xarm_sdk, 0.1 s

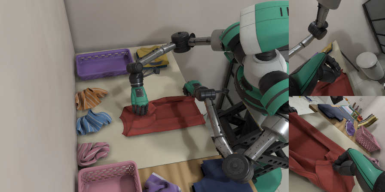R 561 -105 784, -2 0 -100, -3 100 0, 0, tips 15 45 125, 22 52 126, 4 48 125, -13 47 122, -27 49 109. L 298 -150 808, 0 -31 -95, 0 95 -31, 0, tips 16 -42 123, 21 -56 125, 4 -54 125, -13 -51 122, -27 -53 109. Base. Camera 733 790 1772, -14 -71 -69, -98 19 0
right.set_servo_cartesian([560.7, -105.0, 783.7, 180.0, -1.0, -178.5])
right.set_gripper_position(0)
right.move_thumb(14.6, 45.2, 124.5)
right.move_index(21.8, 51.8, 126.0)
right.move_middle(4.3, 47.9, 125.2)
right.move_ring(-12.7, 47.1, 122.0)
right.move_little(-27.1, 48.9, 109.4)
left.set_servo_cartesian([297.6, -150.3, 808.3, -161.7, 0.1, 179.9])
left.set_gripper_position(0)
left.move_thumb(15.7, -42.3, 122.8)
left.move_index(21.1, -56.1, 124.9)
left.move_middle(4.3, -54.4, 124.6)
left.move_ring(-12.6, -51.2, 121.8)
left.move_little(-27.3, -53.5, 109.4)
base.move(0.0, 0.0, 0.0)

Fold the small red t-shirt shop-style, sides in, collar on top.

right.set_servo_cartesian([560.8, -105.5, 791.3, 180.0, -0.9, -178.5])
right.move_thumb(15.2, 41.6, 124.0)
right.move_index(20.8, 52.9, 125.1)
right.move_middle(4.3, 54.5, 125.7)
right.move_ring(-12.1, 51.7, 121.0)
right.move_little(-27.7, 55.5, 109.4)
left.set_servo_cartesian([297.6, -150.3, 808.5, -161.7, 0.1, 179.9])
left.set_gripper_position(4)
left.move_thumb(16.4, -47.8, 120.5)
left.move_index(20.4, -51.9, 123.7)
left.move_middle(4.2, -53.5, 124.1)
left.move_little(-27.2, -53.4, 109.4)
